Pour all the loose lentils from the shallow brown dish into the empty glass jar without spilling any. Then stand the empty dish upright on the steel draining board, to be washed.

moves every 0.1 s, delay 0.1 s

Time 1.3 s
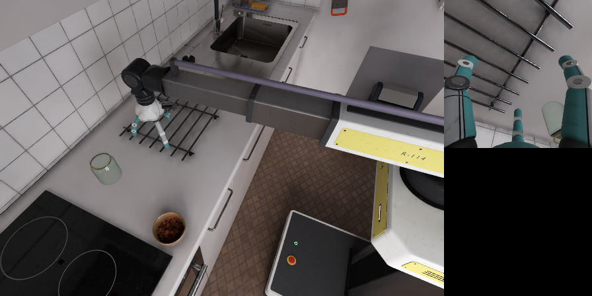C551 R437662402500600500459500409142t500418647i571541647m429541647e461601394

hold
R500500496501502502500
R501500490502505504500
R503499482502509507500
R503498475502513509500
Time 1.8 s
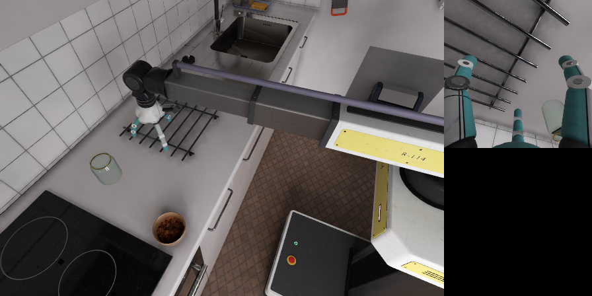C551 R437662399496600502454499411142t500418647i571541647m429541647e463601391

R504498469502515509500
R505497467501516509500
R505498467500517508500
R505498468499517506500
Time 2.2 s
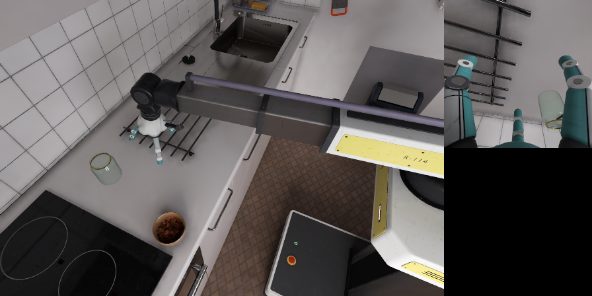C551 R439661386483598506435494424142t500418647i571541647m429541647e472601378

R505498467498517505500
R506498467497518505500
R506498466496518505500
R506499467495517504500
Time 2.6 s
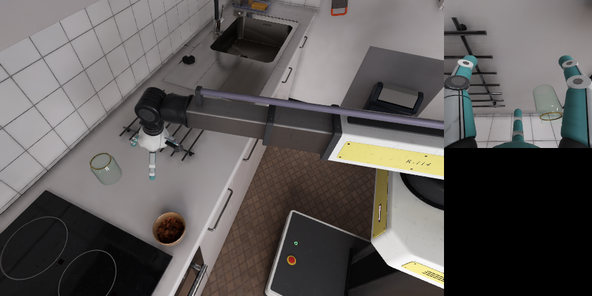C551 R441660371477597508418486445142t500418647i571541647m429541647e479601363

R506499468495517504500
R506499468496517503500
R507499469496517503500
R507499469495518504500
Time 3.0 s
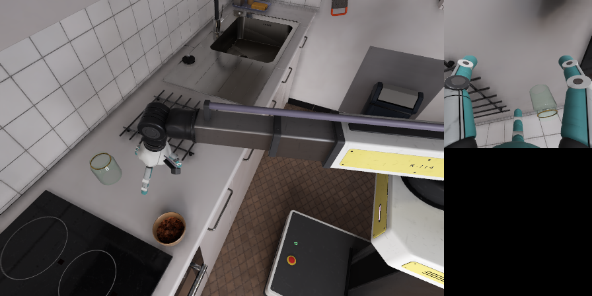C551 R444660357475596508408478469142t500418647i571541647m429541647e484601351

R507499469494518504500
R506499469494517503500
R506500470495517502500
R507500471495517502500
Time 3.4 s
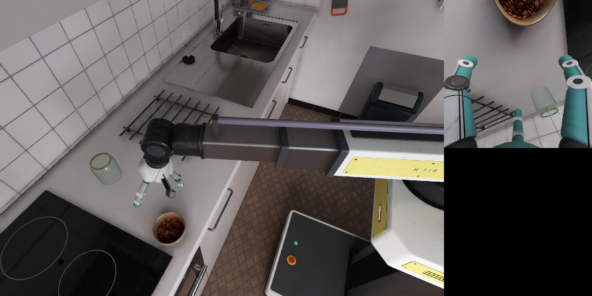C551 R447659343472596508404472496142t500418647i571541647m429541647e489601339

R507500471494517501500
R506501472494518499500
R506502473495518497500
R506503473496517495500
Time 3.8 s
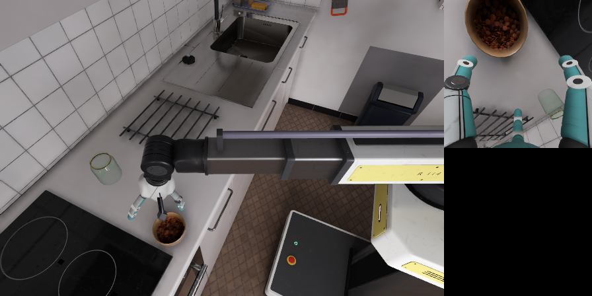C551 R450660331474596508407473524142t500418647i571541647m429541647e491601329

R505503478497514494500
R503502485498510495500
R502501492499506497500
hold
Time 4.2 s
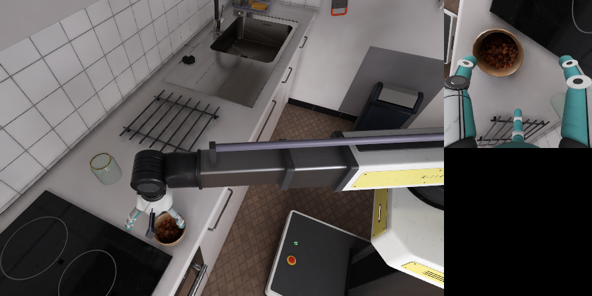C551 R452661323483598508411481542142t500418647i571541647m429541647e488601320

hold
Rt500497499i499499500m501499500
Rt500484491i496497501m504497501
Rt500477485i482490505m518490505
Rt500478484i482490505m518490505
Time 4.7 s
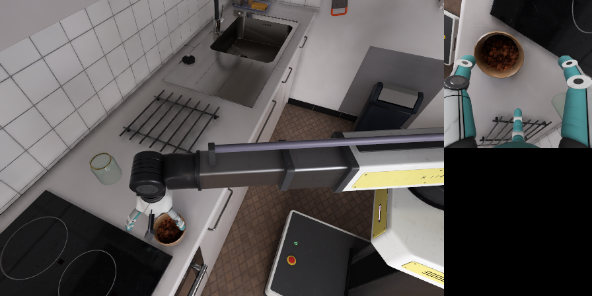C551 R453661322483598508412481543142t500414645i569540647m431540647e488601319

Rt500486490i482490504m518490504
Rt500493495i484491502m516491502
Ri488493500m512493500
Ri491495499m509495499
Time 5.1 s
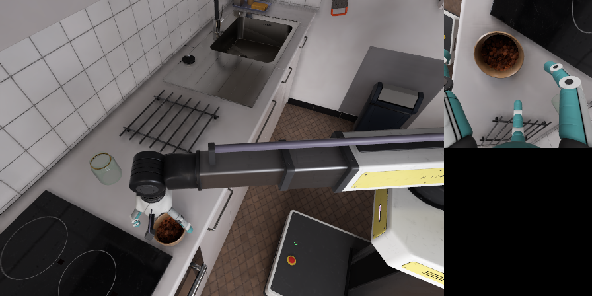C551 R452661322483598508412481543132t500391629i549528652m451528652e488601320

Ri493496499m507496499
Ri493496498m507496498
Ri494496498m506496498
Ri495497498m505497498
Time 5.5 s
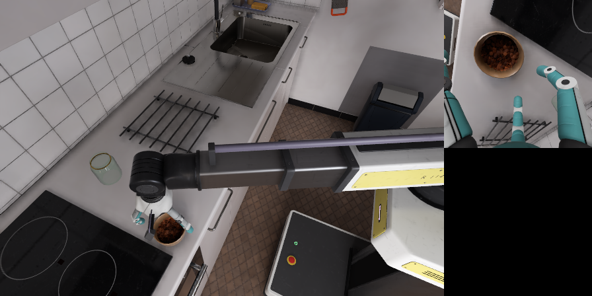C551 R452661322483598508412481543116t500390629i538522651m462522651e488601320

Ri495497498m505497498
R500500499i495497497m505497497
R498500495500499499500
R496500491
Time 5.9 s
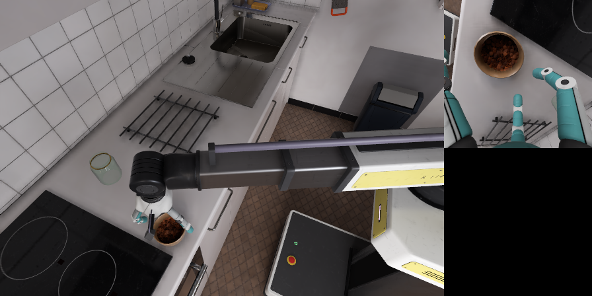C551 R452661322483598508412481543106t500390629i532518648m468518648e488601319

R497500493500499500500
hold
hold
hold
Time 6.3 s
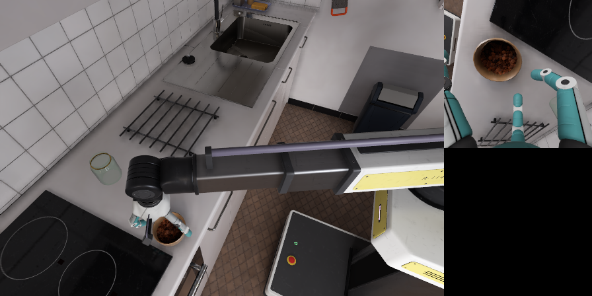C551 R452661319484598508411482542102t500390629i529517647m471517647e486601317

hold
R500505500e500505501
R500513500e500513501
R500521500e499519501
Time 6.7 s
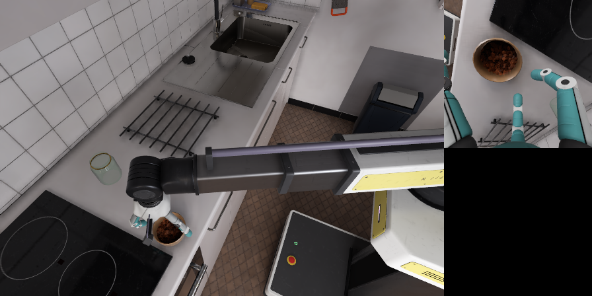C551 R452663319484598508411482542102t500390629i529517647m471517647e486601317

R500526500e498522502
R500527500e498522502
R500525500e499522501
R500520500e501520500
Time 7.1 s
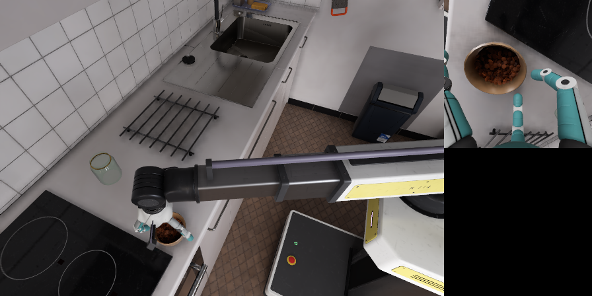C551 R451673319484598508411483542102t500390629i529517647m471517647e486611317

R500511500e501511500
hold
hold
hold
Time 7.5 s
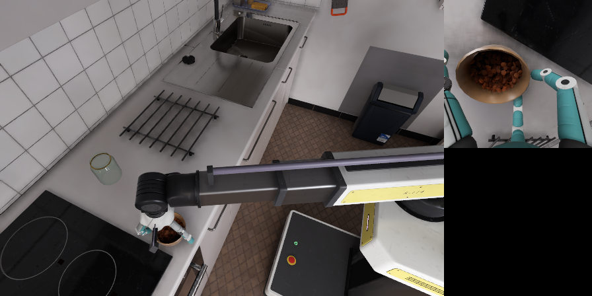C551 R451677319484598508411482542102t500390629i529517647m471517647e486616317

hold
Ri491495501m509495501
hold
Ri491495500m509495500
Ri492496499m508496499
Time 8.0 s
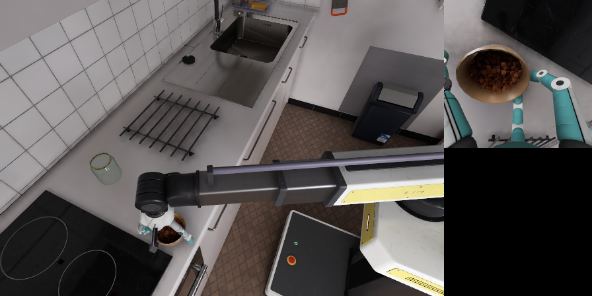C551 R451677319484598508411482542092t500390629i523513648m477513648e486616317

hold
Rm504498499
hold
hold
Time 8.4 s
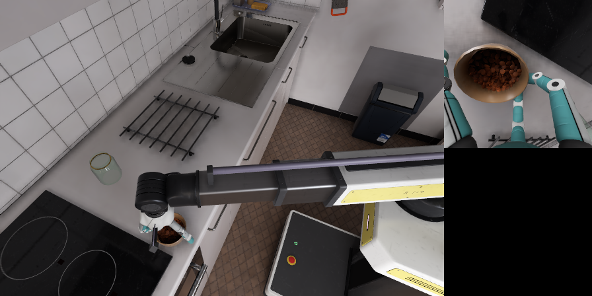C551 R451677319484598508411482542084t500390629i517510647m483510647e486616317

hold
Rt500525516
hold
Rt500523513
Rt500530511i500496499m501495499
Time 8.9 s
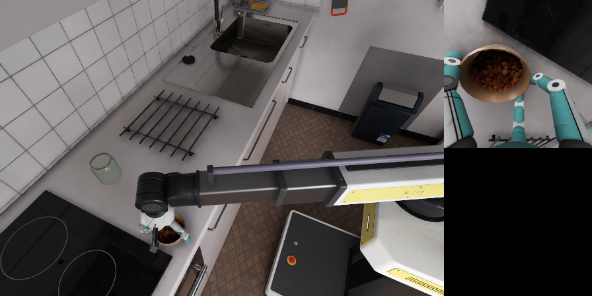C551 R452676319484598508411482542078t500403638i517514648m483514647e486616317

Rt500533511i499489498m501489498
Rt500533510i498483496m503483497
Rt500533508i493480494m508480494
Rt500533507i492480493
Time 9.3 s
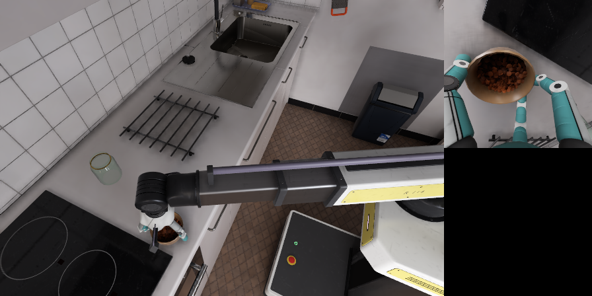C551 R452677319484598508411482542078t500412642i518520648m482519648e486616317

Ri492479493
hold
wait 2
R500498500
R500492500e499492501
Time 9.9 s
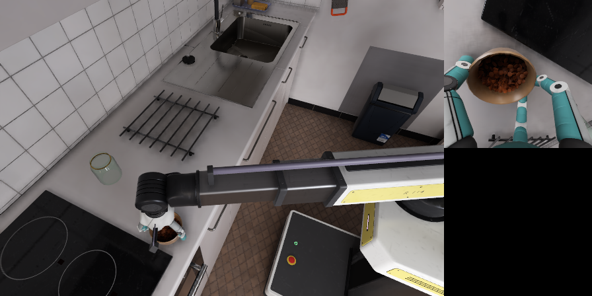C551 R452677319484598508411482542076t500416642i518521648m483521649e486616317

R500483500e500484501
R500476501e500479501
R500471501e502477500
R500471500e502478500
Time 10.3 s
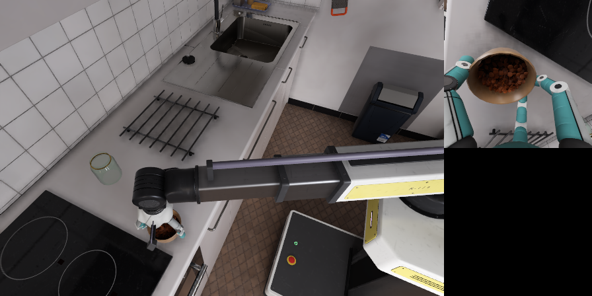C551 R451670320483598508411482542076t500416642i518521648m483521649e486610317

R501471499499500499500e501478500
R501474500e500478501
R500480501e498480501
R500489500
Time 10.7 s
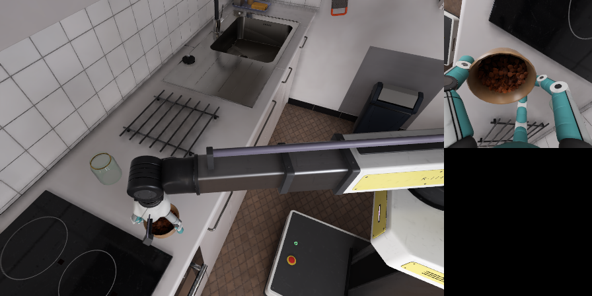C551 R452660319483598508411481542076t500416642i518521648m483521649e487600317

hold
hold
hold
hold
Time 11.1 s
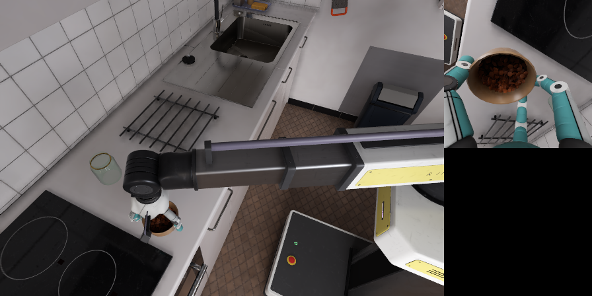C551 R451658319484598508411482542076t500416642i518521648m483521649e486597318

R495500503499504498500
R490501507498508495500
R484502511496511493500
R481502512495514492500t500517505
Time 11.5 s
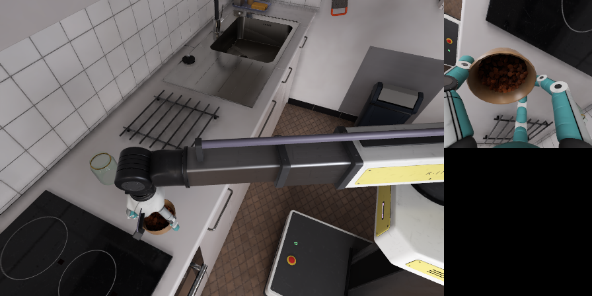C551 R449658321489599506414487549076t500416642i518521648m483521649e482597319

R479502513494515491500i495486497m505486497
R479501514493515492500m505487497
R479500514493516493500
R480498514493516493500
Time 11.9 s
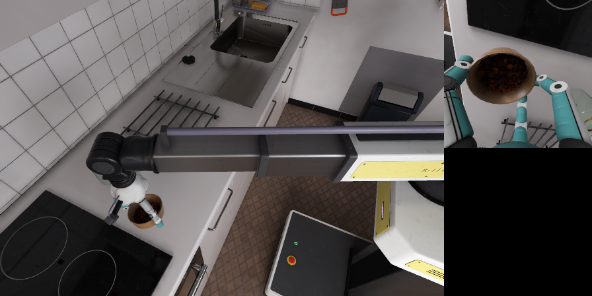C551 R440659327502600498427503568077t500415642i518521649m483521649e466597328

R480497514492515493500
R480497515491515493500
R480496514491516494500
R480495514491516495500
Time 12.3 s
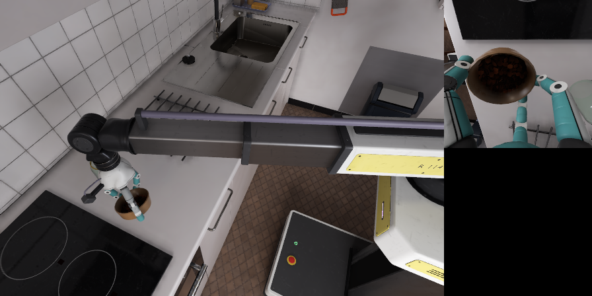C551 R431657333511598484446519582077t500416642i518521649m483521649e451597340

R481494514491515496500
R481494514490515496500
R481493515490515496500
R480492514490515497500
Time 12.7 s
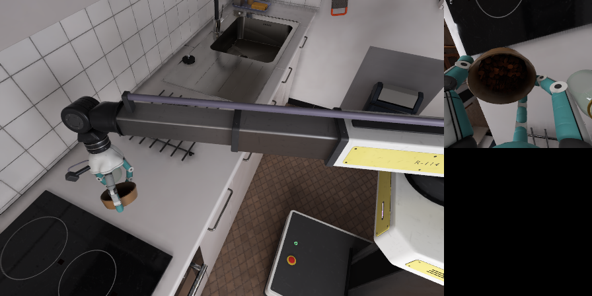C551 R422655338512594468468534588077t500416642i518521649m483521649e441597354

R481491514490516498500
R481491514490516499500
R481490515489515499500
R482489514489515500500
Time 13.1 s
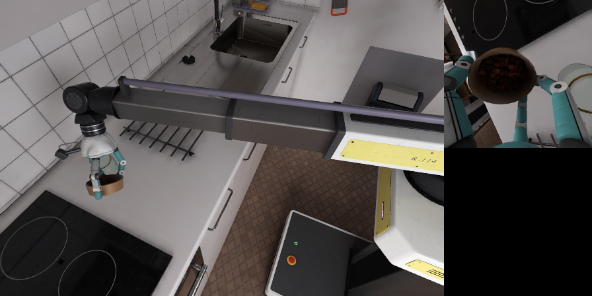C551 R414651344505588452490548587077t500416642i518521649m483521649e436597368

R482490514490515500500
R483491512492515501500
R482494513495515501500
R481496513498516501500
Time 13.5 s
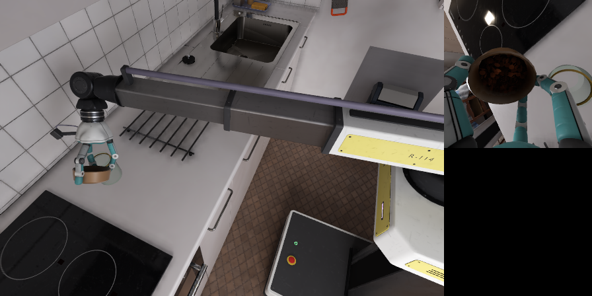C551 R405647349492580441510560580077t500416642i518522649m483521649e434597379

R480499513500516500500
R482499513500515500500
R487495511498512501500
R492491507494508503500
